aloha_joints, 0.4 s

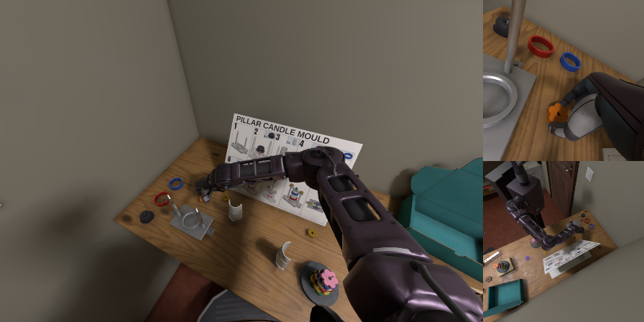R joints 77 16 -106 91 -124 36 -130, 475 110 19, -13 12 -98, 70 72 0, 14, tips 13 20 104, 13 56 105, 6 37 60, -8 34 53, -17 33 48. Torso joints 689. Base. Camera 132 -8 571, 69 -6 -72, -9 -100 0
[1.346, 0.287, -1.856, 1.595, -2.172, 0.636, -2.275, 0.18, 0.013, 0.020, 0.104, 0.013, 0.056, 0.105, 0.006, 0.037, 0.060, -0.008, 0.034, 0.053, -0.017, 0.033, 0.048, 0.689, 0.000, 0.000, 0.000]

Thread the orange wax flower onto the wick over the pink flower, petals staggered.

[1.474, 0.370, -1.783, 1.765, -2.163, 0.809, -2.087, 0.00, 0.014, 0.034, 0.101, 0.015, 0.044, 0.102, 0.006, 0.037, 0.056, -0.008, 0.034, 0.051, -0.017, 0.033, 0.045, 0.690, 0.000, 0.000, 0.000]
